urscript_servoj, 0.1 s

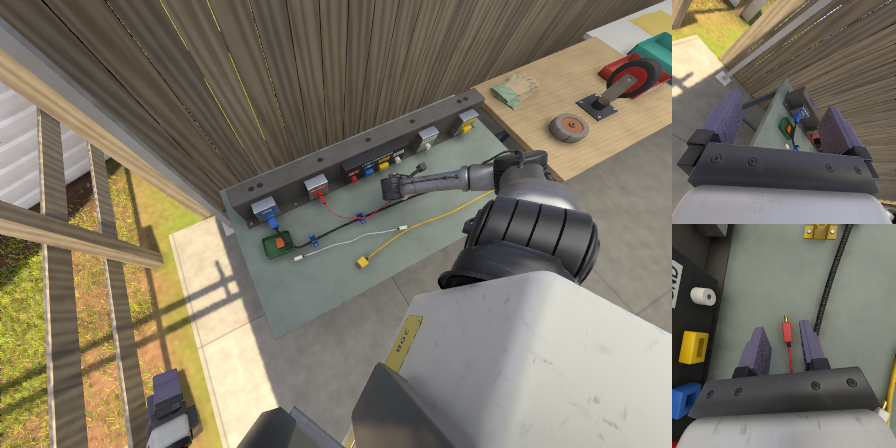R joints -24 58 -18 101 10 -89 -43, 211 -590 64, -16 -70 -70, -97 23 -1, 38. L joints -17 6 18 131 -123 52 4, 412 276 280, 88 -41 -24, -14 -70 70, 94. Torso joints 575. Base. Head -57 69. Camera 190 -47 838, 20 -30 -93, -84 -54 0
servoj([-0.4197, 1.0203, -0.3139, 1.7622, 0.1800, -1.5530, -0.7565]) # right
rq_move(153) # right
servoj([-0.2979, 0.0992, 0.3188, 2.2802, -2.1427, 0.9151, 0.0744]) # left
rq_move(0) # left
set_torso([0.575])
set_base([0.000, 0.000, 0.0000])
set_head([-0.9989, 1.1998])

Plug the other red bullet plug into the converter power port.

servoj([-0.4000, 1.0080, -0.3234, 1.7275, 0.1835, -1.5445, -0.7716]) # right
set_base([0.000, 0.000, 0.0001])
set_head([-0.9965, 1.1998])
